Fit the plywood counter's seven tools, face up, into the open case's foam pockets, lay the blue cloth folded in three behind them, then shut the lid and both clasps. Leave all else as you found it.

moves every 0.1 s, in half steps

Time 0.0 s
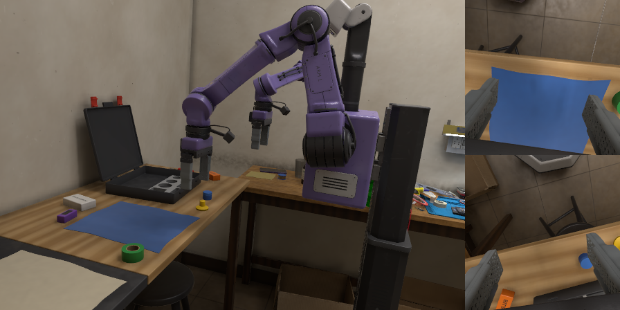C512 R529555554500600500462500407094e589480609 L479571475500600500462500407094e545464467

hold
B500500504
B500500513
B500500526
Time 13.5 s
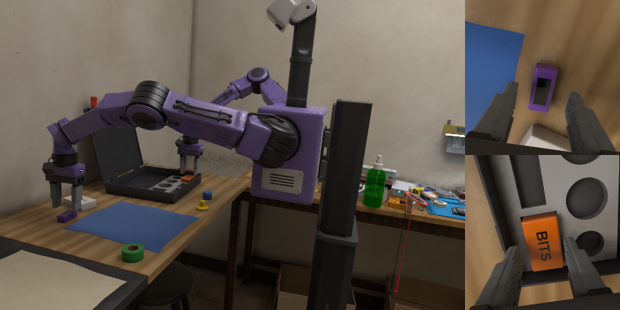C512 R461594590500600500402500521047e527495614 L385599482500600500402500519054e454516443

R554396500500470500500e586466521 L501538502
R577398499499458498500e603476529 L500528500
R595408502499448498500e618490535 L500514500
R603418501499444498500e623510537
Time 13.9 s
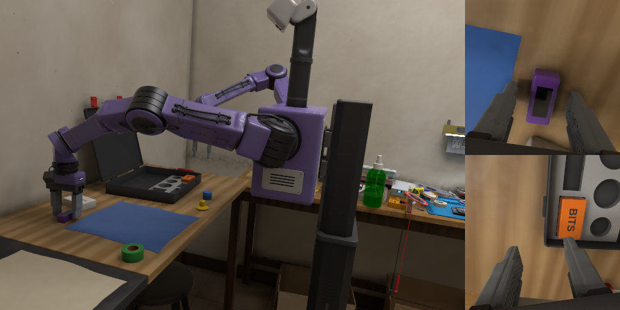C512 R475576591499600500400499495047e545490619 L385604482500600500402500519054e454519443

R601430500501444497500e614538544
R592442499501450496500e596562546
R569458500501460496500e567568540
R545472503501474497500e540558527
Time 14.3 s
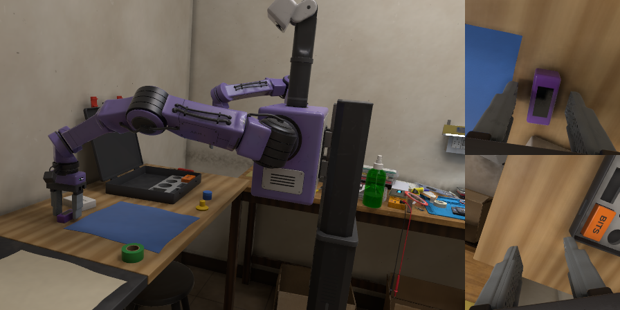C512 R490566591499600500406499467047e564499627 L386604482500600500402500519054e454519443

R523486501501486497500
hold
hold
hold
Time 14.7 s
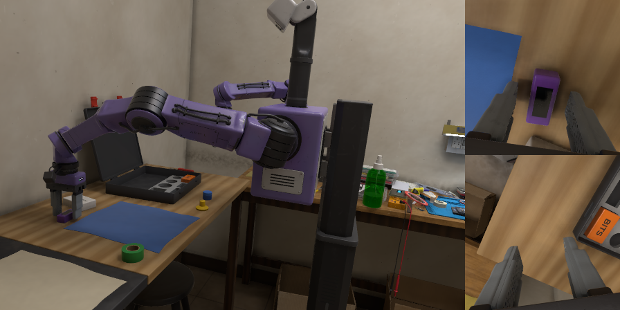C512 R492565591500600501407500463047e566503629 L385604482500600500402500519054e454519443

hold
L500500500500502500460
L500500500500502500460
L500500500500500500463
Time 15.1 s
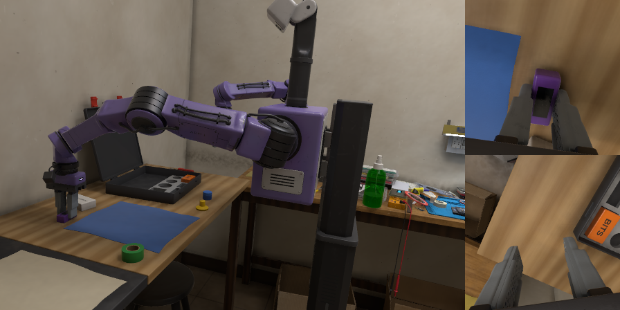C512 R492565591500600501407500463047e566503629 L385604482500600500402500520025e454519443

hold
L500496500
L500476500
L503450503
L520420523
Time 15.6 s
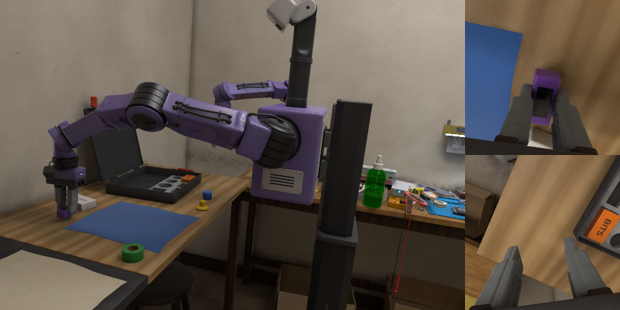C512 R492565591500600501407500463047e566503629 L386599482499600500402499519025e454517443

L540406546
L564420577499502498500e519440509
L583446598499502498500
L591472612
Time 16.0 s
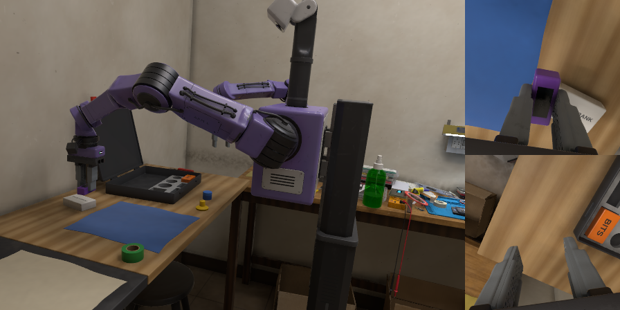C512 R492565591500600501407500463047e566503629 L397586496499600500402499520025e458506444

L594486615499502498500
L597494616
L597496616e518478559
L596498615502502499500e520484563
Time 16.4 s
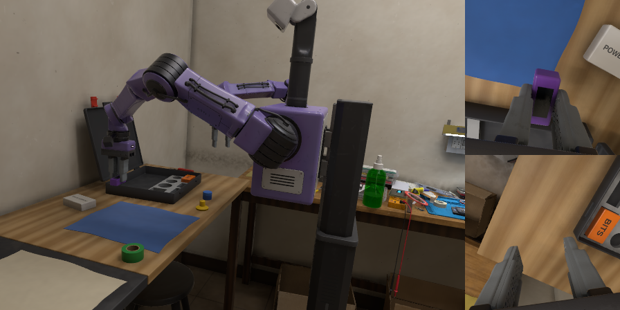C512 R492565591500600501407500463047e566503629 L412585515500600499402500521025e461500454

L594496615e521488567
L594496615502502499500e525492574
L596496615500502500500e528496577
L596498615
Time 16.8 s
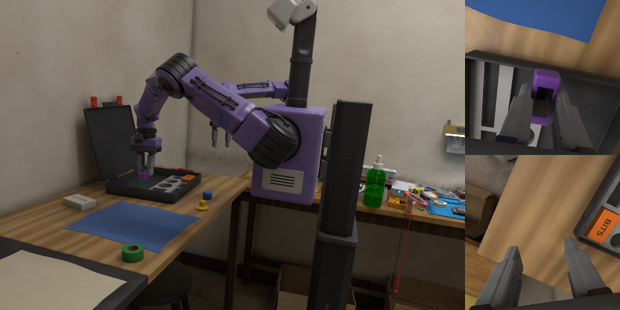C512 R492565591500600501407500463047e566503629 L431584539500600500402500522025e465498467

L594498615500502500500
L594502615
L594508613502502499500
L588520607502502499500e533544578
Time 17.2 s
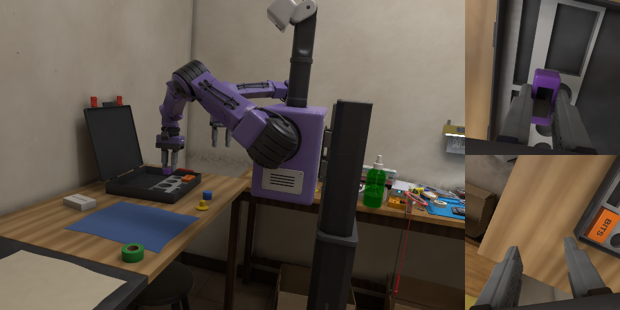C512 R492565591500600501407500463047e566503629 L448585560500600499403500523025e472500483

L578530595e520560565
L554538567502502499500e505564542
L530538537e494552523
L510526513
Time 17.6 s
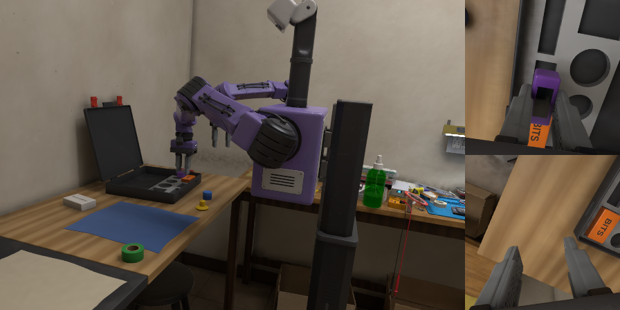C512 R492565591500600501407500463047e566503629 L457591571500600500403500524025e475511493

hold
hold
L500500500
hold
L500504500
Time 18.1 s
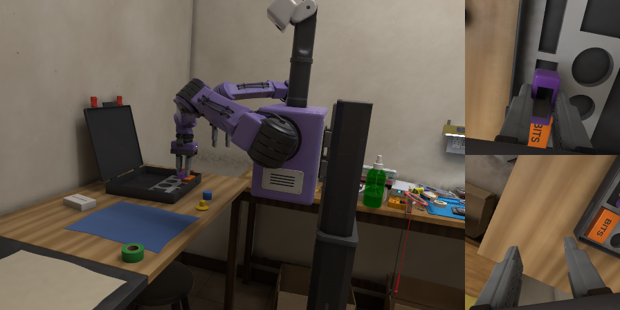C512 R492565591500600501407500463047e566503629 L457592572500600500403500524025e474512493

L498518501
L498532501500498500500e493526504
L498542501e490534503
L498540501e490534503
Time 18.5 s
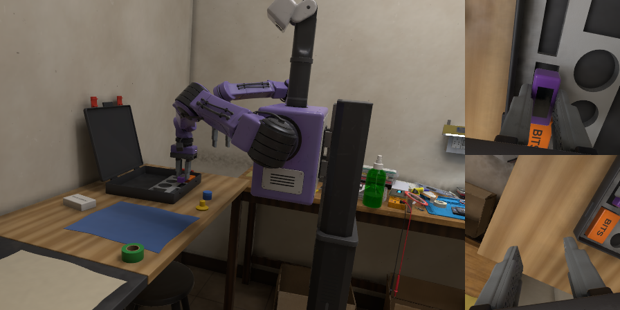C512 R492565591500600501407500463047e566503629 L457597572500600500403500523025e473516494

L498534501
L500524500
L500518500
L500510500
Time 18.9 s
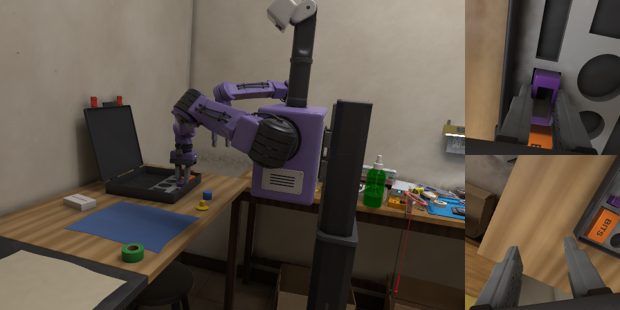C512 R492565591500600501407500463047e566503629 L457602572500600500403500523025e473520494

L500506500
hold
hold
hold
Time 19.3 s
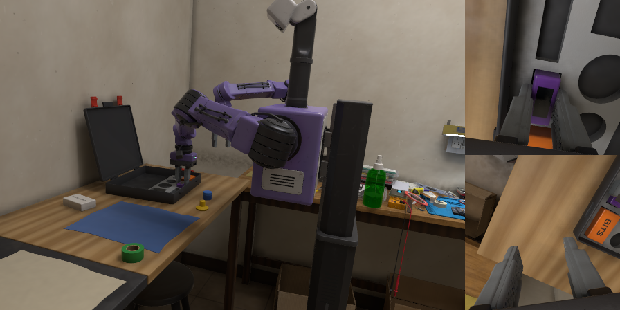C512 R492565591500600501407500463047e566503629 L457603572500600500403500523025e473520494

R488502514500492500500e492512507 L500500500500500500510
R470508530500482500500e483522512 L500496500500500500508
R444516557500468500500e468520510 L500478500
R426522578500456500500e456512505 L499454496
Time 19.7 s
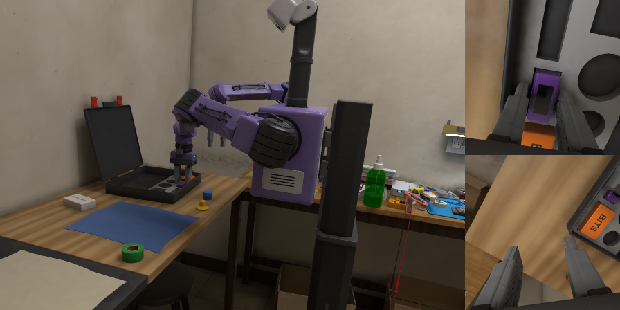C512 R487566596500600500411500454047e563506630 L457602572500600500403500523033e473520494

R413524590500450500500 L496424474
R408526594500446500500 L496406447
R406528594501446502500 L493412410e470410409
R408532594501446502500 L494428385e466418389
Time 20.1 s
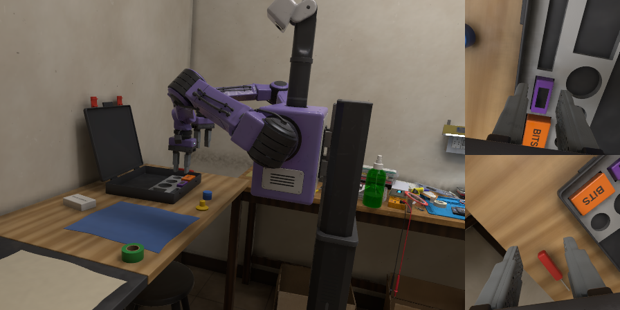C512 R469571614501600500433500425047e552506630 L456586561499600501403499523033e470507485

R410540593501446502500 L494448368e470428375
R413552590501448502500 L495460361e477440371
R425566576501458504500 L493470358e486450368
R443572558501468504500 L491472356e494460368
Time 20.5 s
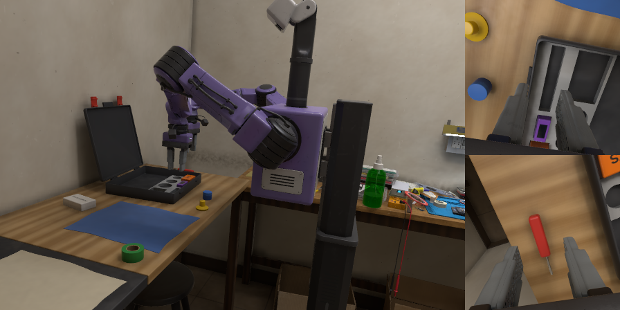C512 R454581629501600499458500409047e537511628 L455578537499600501403499523033e466495461

R465564534501480504500 L493474356e502468365
R483548518 L493472356e510478365
R494526506 L495474355e520488362
R498512501503498501500 L495474357e530498361
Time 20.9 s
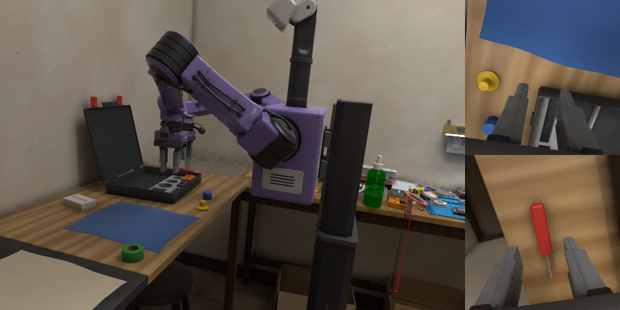C512 R451589632501600499464499407047e532515627 L454574514500600501403499523033e467490436

L493474358e538508360
R500500500 L491474356e547520362
L491474356e556532363
L493476358e563546367
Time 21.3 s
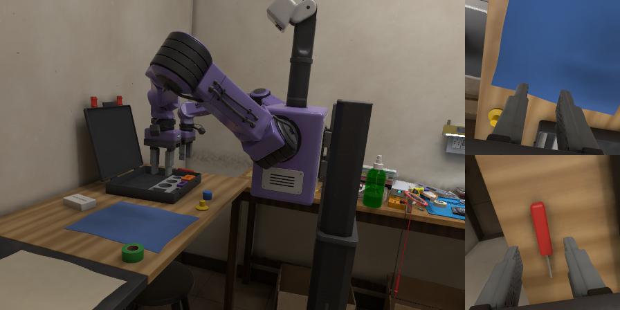C512 R451590633500600500465500406047e532516627 L452568485500600501403499523033e476493410

L494476368e564558382
L496478380e556574399
L496484407e541574424
R500500500 L496490434e526562450
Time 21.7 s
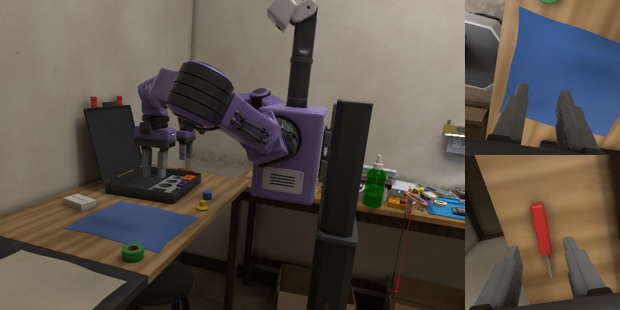C512 R451590632500600500465500406047e532515627 L452565465500600502403499523033e487506390

L498496465
hold
hold
hold
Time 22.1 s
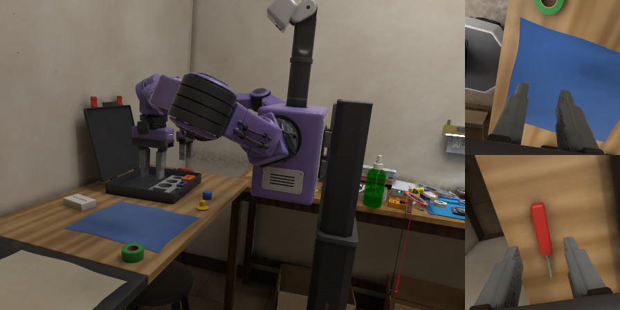C512 R451590633500600500465500406047e532515627 L452564462500600500403500523033e489510387

hold
R500524500
R500548500
R500566500
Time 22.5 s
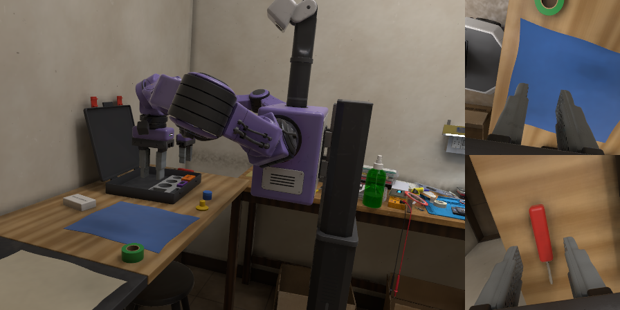C512 R451593632500600500465500406047e531517627 L452564462500600500403500523033e488510387

R498564501 L500500500
R500552500
R500538500
R500520500
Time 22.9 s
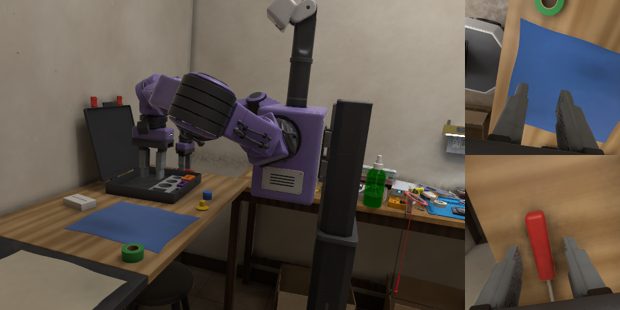C512 R450604632500600500465500406047e529520626 L452564462500600500403500523033e489510387

hold
hold
hold
R500500500498500501460
R500500500498500501460
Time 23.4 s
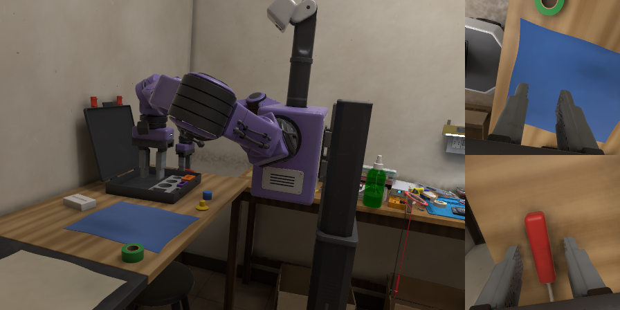C512 R450605632500600500465500406047e529520626 L452564462500600500403500523033e489510387

R500500500500500500460
R500498500500500500481
R500494500
R500474500
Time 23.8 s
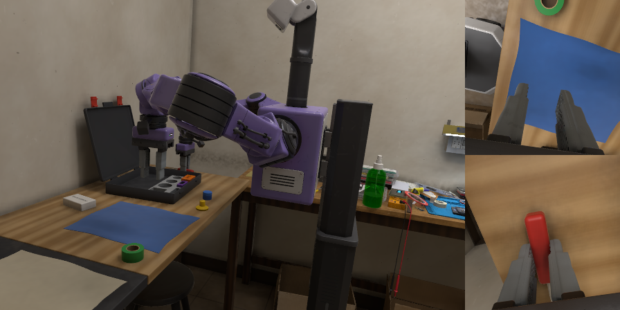C512 R450604632500600499465500406019e529520626 L452564462500600500403500523033e489510387

R501450496500502500500
R501420468500514500500e516464499
R500406433500530500500e517452495
R499418396500548500500e506444486
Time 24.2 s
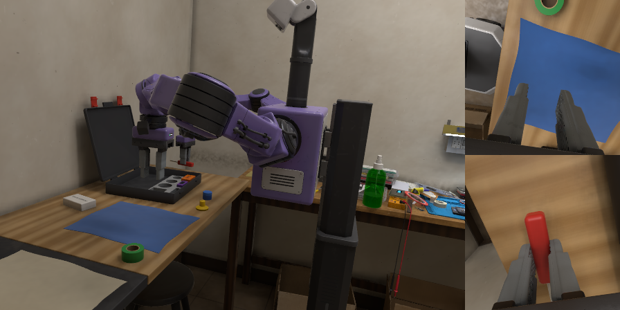C512 R450592628499600500457499410019e532515626 L452564462500600500403500523033e489510387

R499444368499560498500e490444476
R498470352499568498500e477446467
R498486346499570498500e466448458
R500492345498570501500e459448450
